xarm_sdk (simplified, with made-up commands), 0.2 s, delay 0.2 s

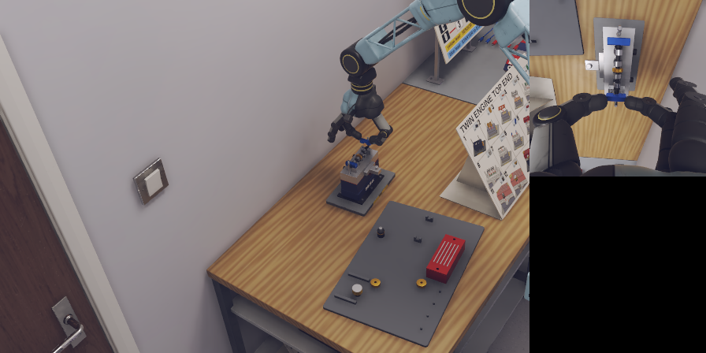R 809 -79 162, 0 1 -100, 99 13 0, 26, tips 0 -28 158, 30 95 176, 0 21 160, -30 95 176. Camera -174 1180 1424, 58 -50 -65, -73 -66 -14
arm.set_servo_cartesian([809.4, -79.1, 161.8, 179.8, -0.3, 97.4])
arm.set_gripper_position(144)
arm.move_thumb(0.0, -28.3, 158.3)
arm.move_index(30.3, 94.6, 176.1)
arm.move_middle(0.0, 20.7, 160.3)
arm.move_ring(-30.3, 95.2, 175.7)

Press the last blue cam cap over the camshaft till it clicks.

arm.set_servo_cartesian([810.4, -80.4, 152.8, 179.3, -0.9, 97.4])
arm.set_gripper_position(61)
arm.move_thumb(0.0, -23.8, 156.0)
arm.move_index(30.3, 94.7, 176.0)
arm.move_middle(0.0, 11.0, 155.6)
arm.move_ring(-30.3, 95.0, 175.8)
